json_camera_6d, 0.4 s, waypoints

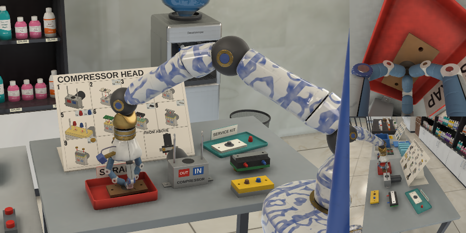R -136 193 1643, 0 93 37, -33 -35 88, 8, tips 0 -13 132, 10 5 133, -10 5 132. Base. Camera 797, 1 -93 -36
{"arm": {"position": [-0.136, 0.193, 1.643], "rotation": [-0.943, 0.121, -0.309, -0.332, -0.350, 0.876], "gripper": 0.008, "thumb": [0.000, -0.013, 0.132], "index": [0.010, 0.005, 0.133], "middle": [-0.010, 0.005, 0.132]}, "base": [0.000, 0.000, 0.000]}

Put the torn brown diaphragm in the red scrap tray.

{"arm": {"position": [-0.136, 0.200, 1.646], "rotation": [-0.943, 0.120, -0.309, -0.332, -0.352, 0.875], "gripper": 0.000, "thumb": [0.000, -0.008, 0.129], "index": [0.004, 0.000, 0.128], "middle": [-0.005, 0.002, 0.129]}, "base": [0.000, 0.000, 0.000]}
